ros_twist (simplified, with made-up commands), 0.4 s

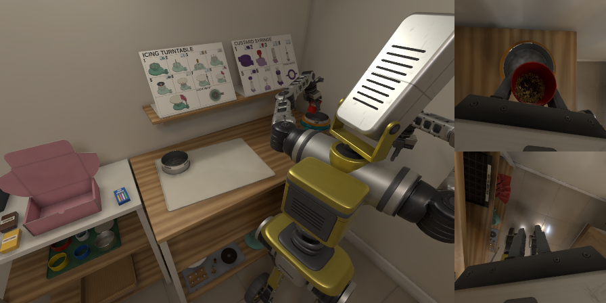R 538 -18 127, 0 0 -100, 37 -93 0, 20. L 649 438 189, 41 -18 -90, -38 -92 1, 56. Base. Camera -505 -147 725, 51 63 -58, 77 -64 -2

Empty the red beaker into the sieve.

right_twist: {linear: {x: 0.000, y: 0.000, z: 0.000}, angular: {x: 0.00, y: 0.00, z: 0.00}}
right_gripper: {position: 0.020}
left_twist: {linear: {x: 0.013, y: 0.054, z: -0.014}, angular: {x: 0.50, y: -0.15, z: -0.09}}
left_gripper: {position: 0.053}
cmd_vel: {linear: {x: 0.000, y: 0.000}, angular: {z: 0.000}}
